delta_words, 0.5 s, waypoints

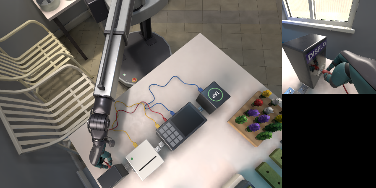R -241 860 -35, 37 84 -40, -73 0 -68, 0, tips 16 40 121, 16 61 122, 7 32 70, -8 28 64, -17 31 56. Base. Camera 906, -10 94 33, 99 10 0

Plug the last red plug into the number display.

R right 4 down 1 near 2 cw 2t505527486i506470487m500500501r500500499l500500501 B500500500
